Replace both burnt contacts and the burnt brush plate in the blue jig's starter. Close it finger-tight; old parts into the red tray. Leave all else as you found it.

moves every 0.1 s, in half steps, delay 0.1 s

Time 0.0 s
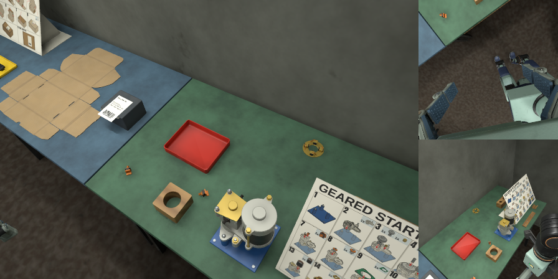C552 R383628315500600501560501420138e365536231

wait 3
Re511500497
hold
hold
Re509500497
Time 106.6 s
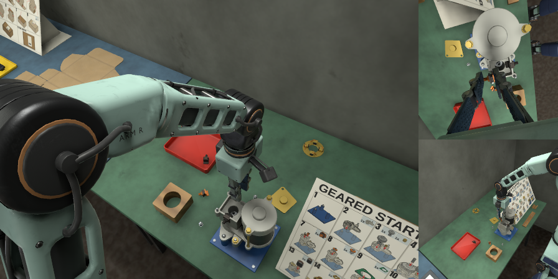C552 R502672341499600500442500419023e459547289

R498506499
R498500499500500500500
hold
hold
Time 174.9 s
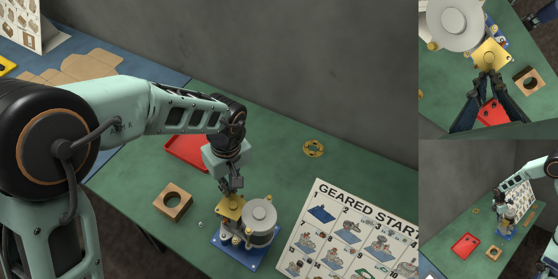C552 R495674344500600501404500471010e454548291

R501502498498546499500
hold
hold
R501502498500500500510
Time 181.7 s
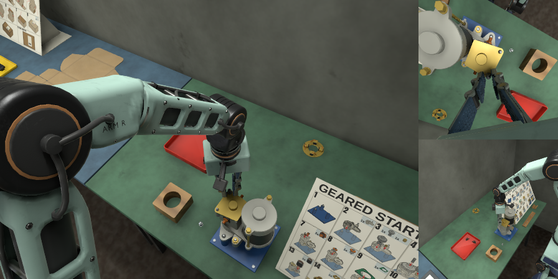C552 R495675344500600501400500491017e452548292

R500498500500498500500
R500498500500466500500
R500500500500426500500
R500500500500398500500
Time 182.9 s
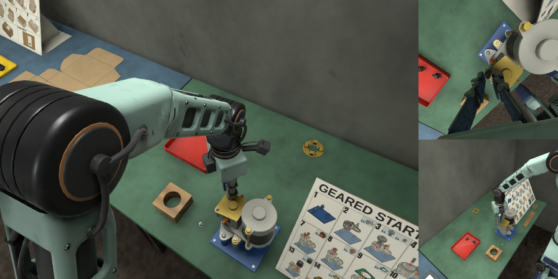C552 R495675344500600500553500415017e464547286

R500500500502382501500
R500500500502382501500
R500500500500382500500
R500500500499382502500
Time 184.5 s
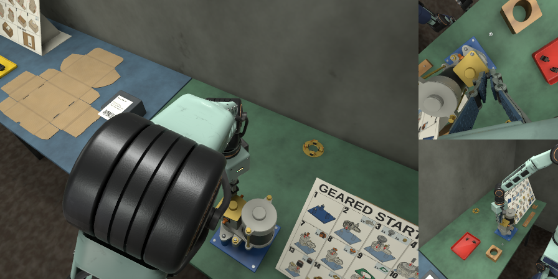C552 R495675344500600500442500582010e483550277

R500500500500502500500
R500500500500534500500
R500500500500574500500
R500500500498602499500
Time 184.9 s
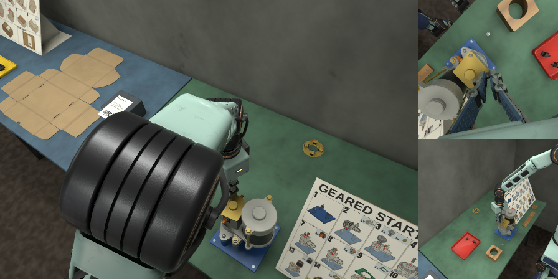C552 R495675344500600501466499594009e481549277

R500500500498614499500
R500500500498618499500
R500500500501620498500
R500500500499620497500
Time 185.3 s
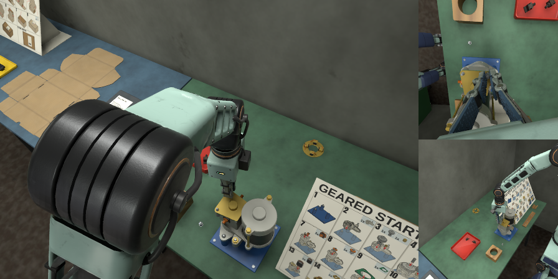C552 R495675344500600501551500586009e475548280

R500500500498618499500
R501500498500618500500
R501500498500618500500
R500500500498618499500
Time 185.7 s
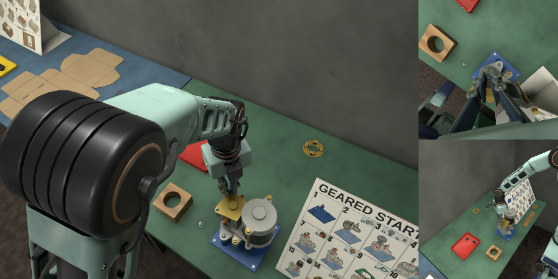C552 R495675344500600501599500514009e470547282

R500500500498618499500
R501500498498620499500
R501502498498618499500
R501502498499618497500
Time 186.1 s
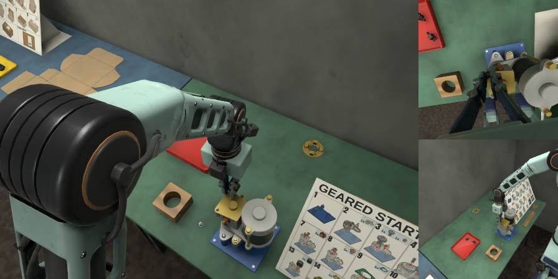C552 R495675344500600500572500431009e466547285

R501502498499618497500
R501502498500620500500
R501502498500618500500
R500502500498618499500
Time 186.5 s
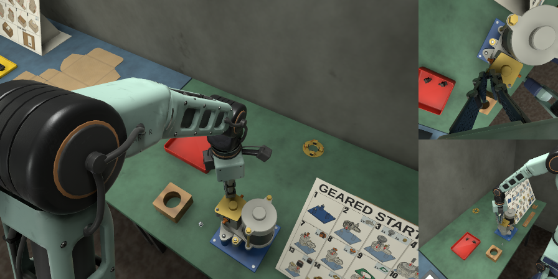C552 R495675344500600501492501400009e461547287

R500502500498620499500
R500502500499618497500
R500502500499618497500
R500502500498612499500
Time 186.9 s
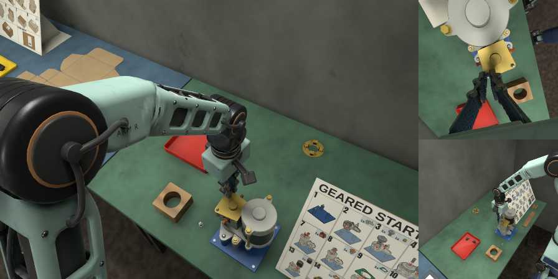C552 R495675344500600500417500444009e456548290

R500502500498600499500
R500502500500566500500
R500500500501528498500
hold
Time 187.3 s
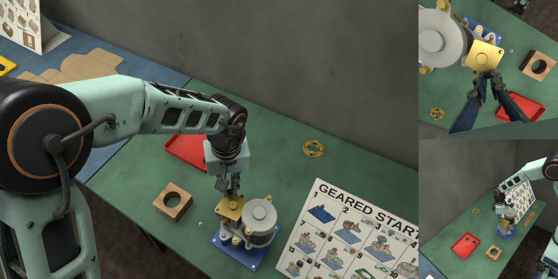C552 R495675344500600501400500492009e452548292

hold
R500500500500498500507
hold
hold
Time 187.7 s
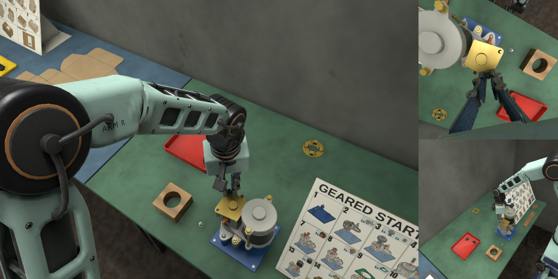C552 R495675344500600501400500491017e452548292

R500500500
R500500500500498500500
R500500500500466500500
R500500500499426502500
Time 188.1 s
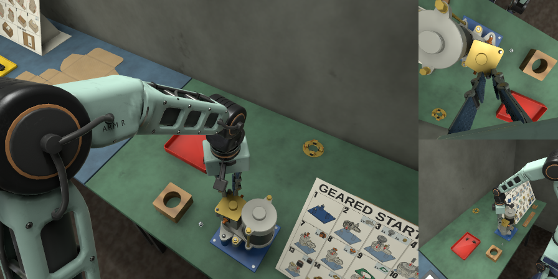C552 R495675344500600500402500481017e453548291

R500500500499400502500
R500500500500388500500
R500500500502382501500
R500500500502380501500
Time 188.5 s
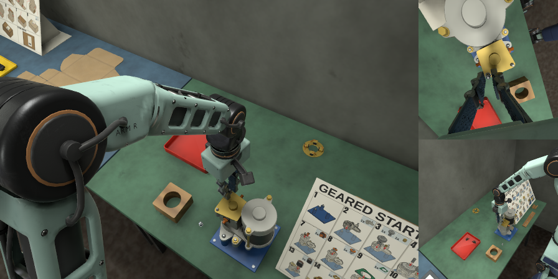C552 R494675344500600500446500416017e458547289

R502500501500380500500
R500500500499382502500
R500500500499382502500
R500500500500382500500
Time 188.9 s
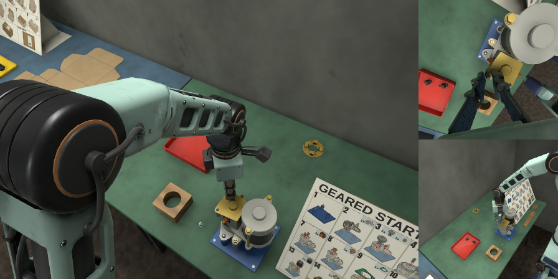C552 R495675344500600500532500405017e463547286

R500500500502380501500
R500500500499380502500
R500500500499380502500
R500500500499380502500
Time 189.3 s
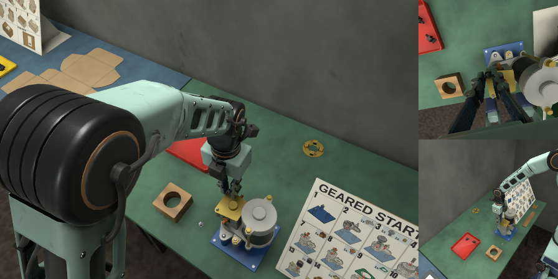C552 R495675344500600500594500467017e468547284

R500500500502382501500
R500500500502382501500
R500500500500382500500
R500500500500382500500
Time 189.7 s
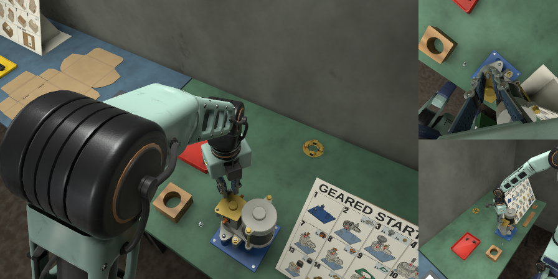C552 R495675344500600500585500553017e473547282

R500500500499382502500
R500500500499384502500
R500500500502380501500
R500500500502382501500
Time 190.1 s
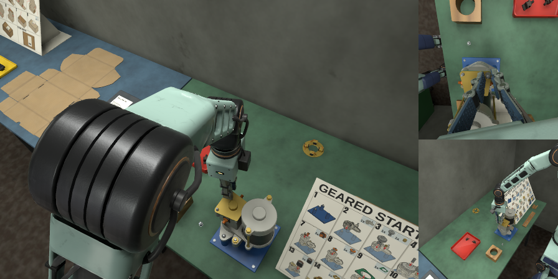C552 R495675344500600500523500597017e477548280

R500500500500388500500
R500500500500400500483
R500502500500432500500
hold
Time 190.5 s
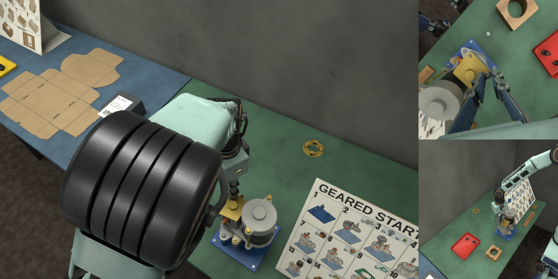C552 R495675344500600500444500583011e483550277

R500500500500496500500
R500500500499502502500
R500500500500524500500
R500500500500552500500
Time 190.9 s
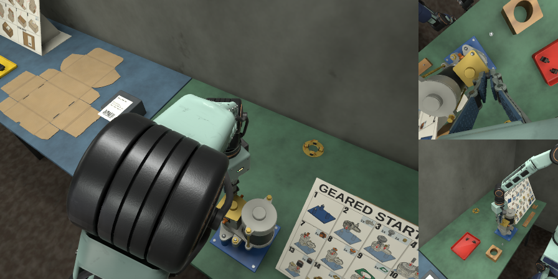C552 R495675344500600500448500586009e483550277

R500500500500580500500
R500500500500604500500
R500500500498616499500
R500500500498620499500
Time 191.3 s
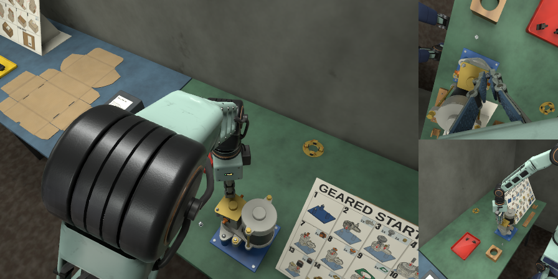C552 R495675344500600501517500598009e478548279

R500500500498620499500
R500500500499620497500
R500502500499620497500
R500502500498618499500
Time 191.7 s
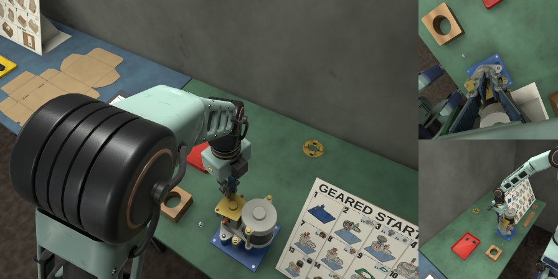C552 R495675344500600500588500547009e472547282

R500502500500618500500
R500502500500618500500
R500502500498620499500
R500502500498620499500
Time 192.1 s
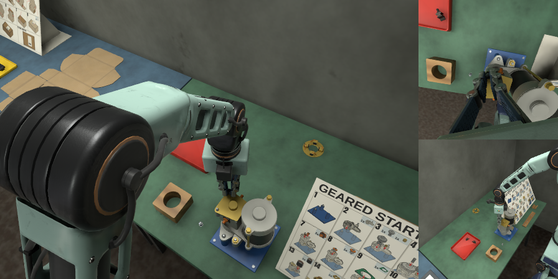C552 R495675344500600500592500460009e468547284

R500502500498618499500
R500502500501618498500
R500502500499620497500
R500502500498616499500
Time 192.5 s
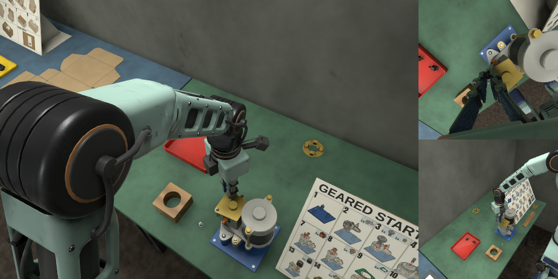C552 R495675344500600500527500404009e463547287

R501502498500600500500
R501502498501580498500
R501502498498566499500
R500502500498558499500
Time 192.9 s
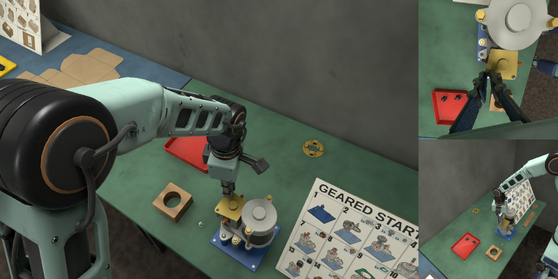C552 R495675344500600501463500407009e459547288

R501502498498556499500
R501502498500554500500
R501502498500556500500
R501502498498554499500
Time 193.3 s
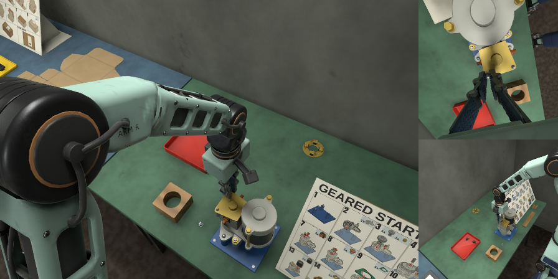C552 R495675344500600501432500427009e457548289

R501502498498536499500
hold
hold
R500500500
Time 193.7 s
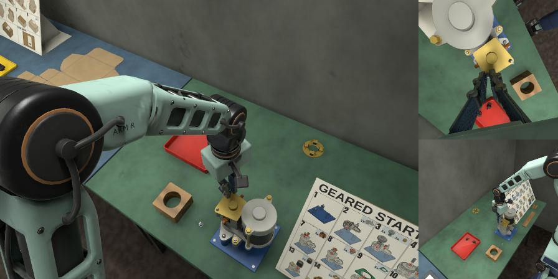C552 R495675344500600500418500443009e456548290

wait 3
R500500500500500500510
R500500500500500500508
hold
hold
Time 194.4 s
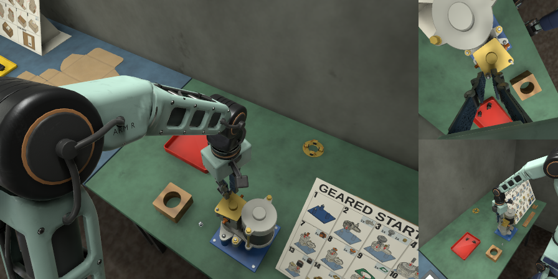C552 R495675344500600500418500443018e456548290

hold
hold
R500486500
R498470499500494500504
R492456498500476500500
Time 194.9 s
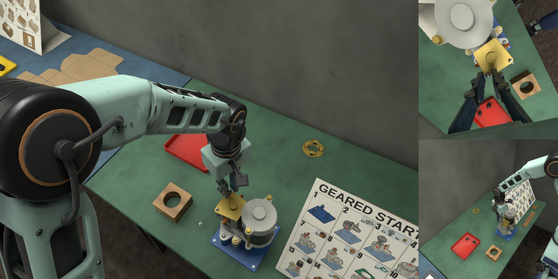C552 R495672344500600500419500441020e455547288

R485448495500454500500
R475438492500432500500
R465432491500412500500
R447444487500404500500
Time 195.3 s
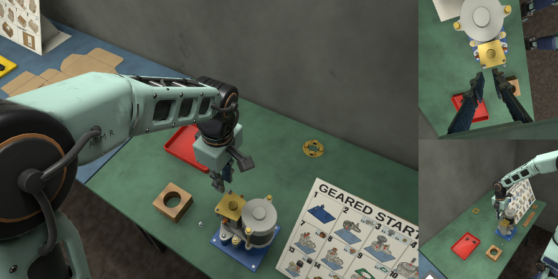C552 R489659343500600501457501410022e454542277

R434464483497400501500
R430494482497400501500
R432522483499400502500
R453552489499400502500
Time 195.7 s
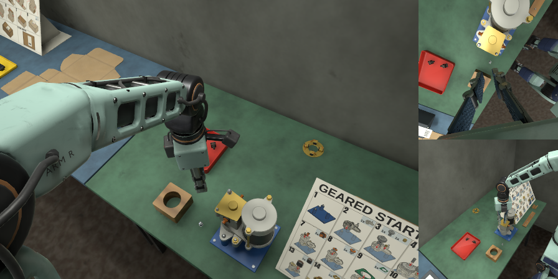C552 R475656339501600501530500405022e451539269

R477574495499398502500
R492590498499398502500
R498594499499400502500
R498598499500398500500
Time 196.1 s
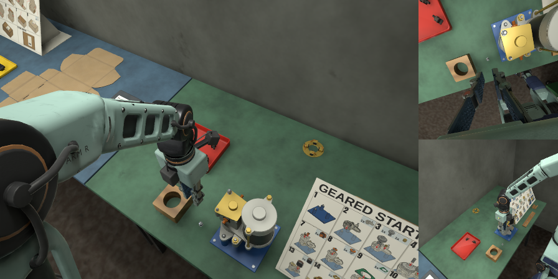C552 R471675338500600500588500453022e454543279

R500596500502400501500
R500594500501402503500
R501592498501404503500
R500578500502418501500
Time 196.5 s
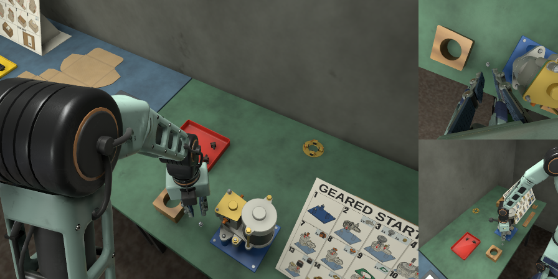C552 R471696338500600500597500525022e463551294

R500562500502436501500
R500546500502460501500
R500532500501482498500
R500516500
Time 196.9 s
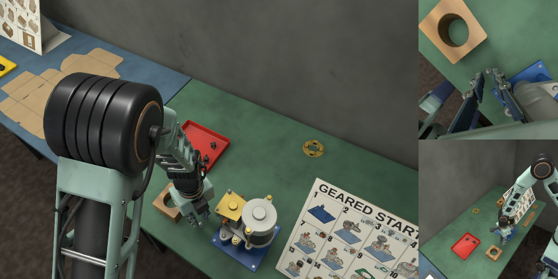C552 R472707338500600500583500555022e468558301

hold
R501500498
hold
R500502500
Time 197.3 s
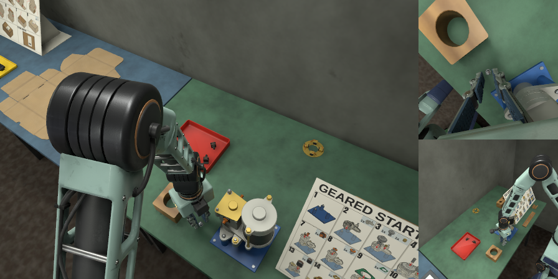C552 R471708338500600500583500555022e467558302

R500510500
R500518500499500502500
R500522500
R500520500
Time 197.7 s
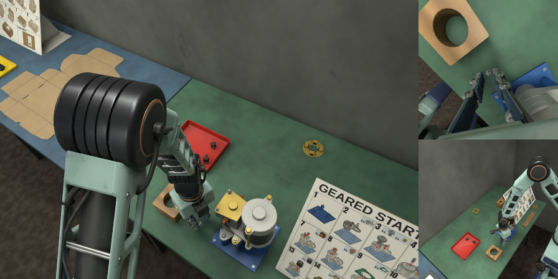C552 R471711338500600500583500555022e468560304

R500512500
hold
R500500500
hold
R500500500500500500485
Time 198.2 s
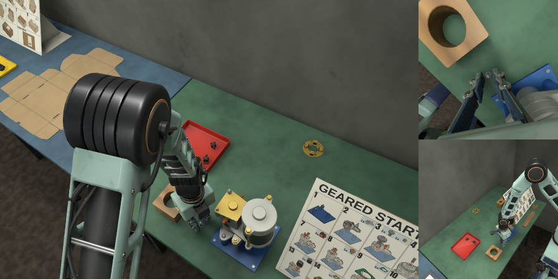C552 R471713338500600500583500555022e468561305

hold
hold
hold
hold
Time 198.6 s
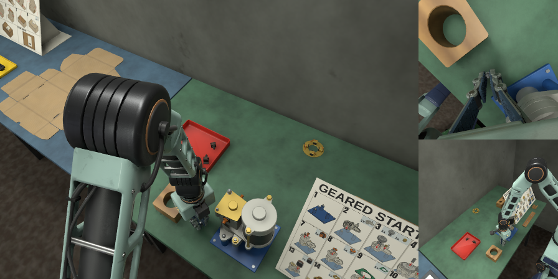C552 R471713338500600500583500555009e468561305

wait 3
R500486500500498500500
R500472500500492500500
R503460499500476500500
R503454499500454500500
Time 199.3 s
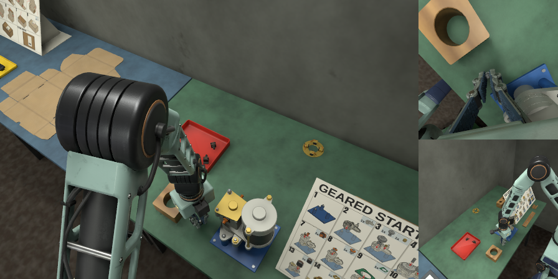C552 R471707338500600500578500563009e469558301

R505438497500432500500
R507424498501416503500
R508418496499408502500
R509416497499404502500
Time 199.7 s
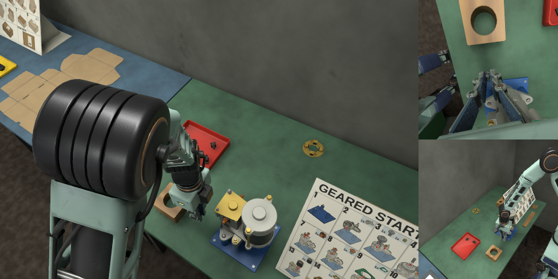C552 R473692337500600500530500595009e472550287

R509414499500402500500
R507416498499404502500e491472436
R509418497499404502500
R512428495499408502500
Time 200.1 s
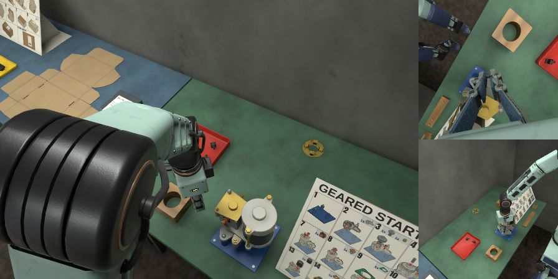C552 R475673337500600501458500591009e471543272

R529452488499414502500
R544476480499422502500
R547492479499434502500
R539500483500450500500
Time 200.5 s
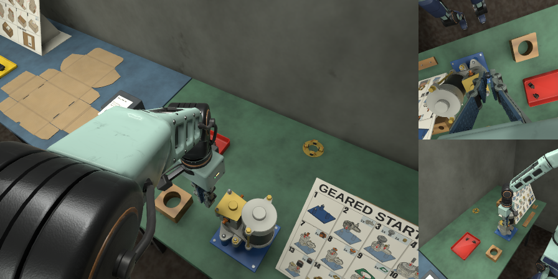C552 R483666333499600500415499553009e472542265

R522510490500470500500
R508518496500488500500
R503514499
hold
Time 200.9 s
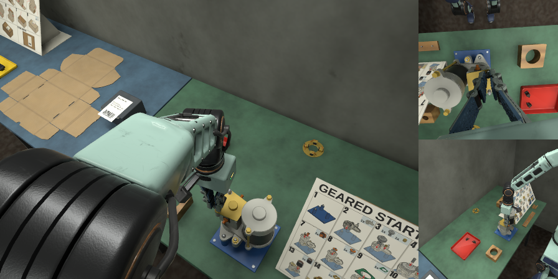C552 R486669332499600500408499540009e474542265

hold
hold
R502502501
R502506501
R501508503
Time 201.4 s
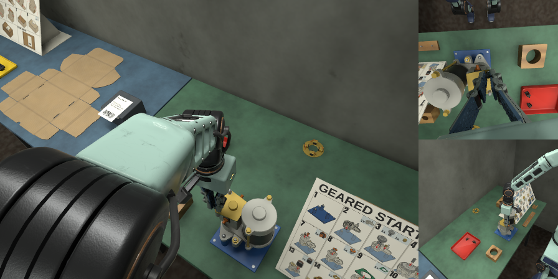C552 R486669332500600500408500540009e475543265

R501508503
R501510503
R501510503500498500500
R499510502
